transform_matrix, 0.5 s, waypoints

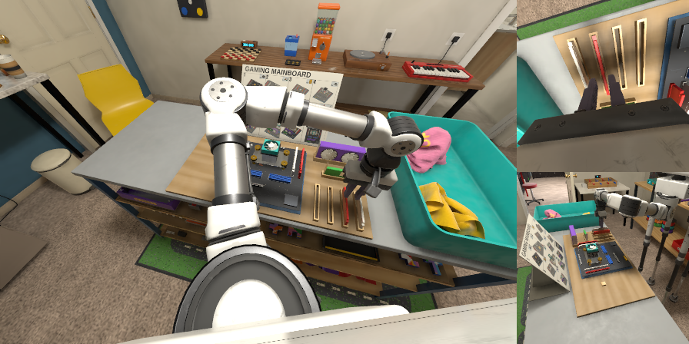R 493 -327 916, 0 0 -100, 35 94 0, 21. Base. Camera 246 -9 1368, 63 -7 -77, -11 -99 0
matrix: -0.937 0.351 0.000 0.493 0.351 0.937 0.002 -0.327 0.001 0.001 -1.000 0.916; gripper: 0.021
base: 0.000 0.000 0.000

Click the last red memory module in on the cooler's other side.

matrix: -0.936 0.353 0.000 0.490 0.353 0.936 0.001 -0.327 0.000 0.001 -1.000 0.865
